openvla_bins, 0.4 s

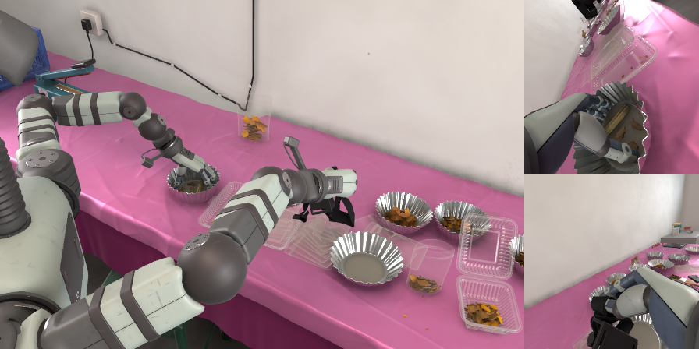R 163 2 1057, 13 -7 99, 99 2 -13, 0, tips 13 31 105, 19 41 105, 2 39 106, -10 38 103. L -185 35 1354, -3 81 59, -100 -6 4, 81, tips 14 6 104, 18 -87 105, 4 -89 106, -10 -88 102. Camera 843, 1 -81 -59

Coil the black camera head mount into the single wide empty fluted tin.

167 142 106 114 147 140 0 128 128 128 128 128 128 128 128 128 128 128 128 125 124 133 129 82 93 255 129 130 127 128 128 128 128 128 128 128 127 129
